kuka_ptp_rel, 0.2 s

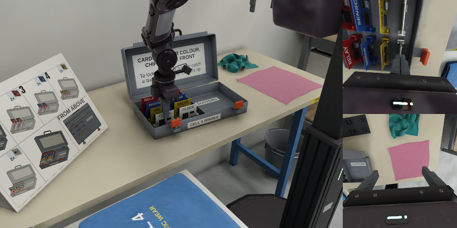R joints 120 41 -111 118 -79 19 165, 416 -152 328, 0 0 -100, 0 -100 0, 110. L joints 85 97 -128 117 -50 -17 9, 254 421 73, 1 0 -100, -100 7 -1, 1. Torso joints 883. Base. Camera -532 871 638, 73 -44 -53, -52 -86 0

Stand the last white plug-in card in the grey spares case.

L: PTP_REL {A1 -0.01, A2 0.06, A3 0.02, A4 -0.03, A5 0.01, A6 0.05, A7 -0.10}
L: GRIP(21.9)
